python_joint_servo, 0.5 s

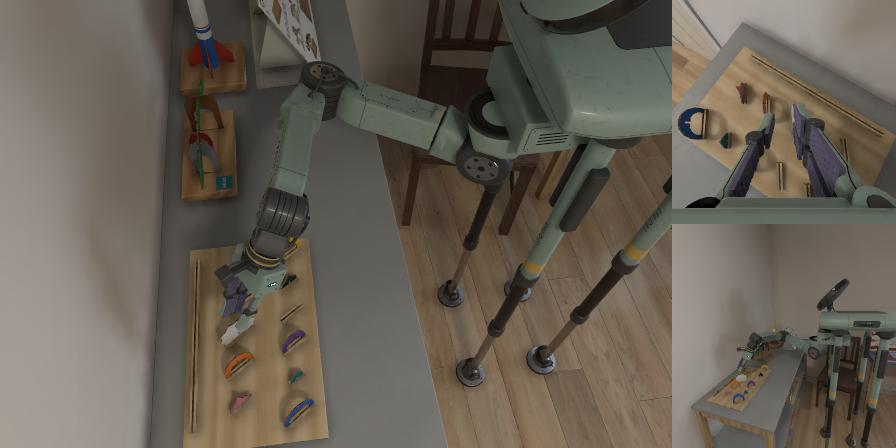R joints 30 98 -76 109 -101 79 48, 750 260 144, 44 28 -86, 53 -85 0, 24. Torso joints 604. Base. Camera 596 688 1065, -4 -55 -84, -99 11 -2
arm.servo_j([0.529, 1.712, -1.327, 1.897, -1.761, 1.386, 0.841])
arm.gripper.move(0.024)
torso.move(0.604)
base.move(0.000, 0.000, 0.000)

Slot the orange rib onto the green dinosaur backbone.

arm.servo_j([0.453, 1.689, -1.380, 1.886, -1.810, 1.346, 0.864])
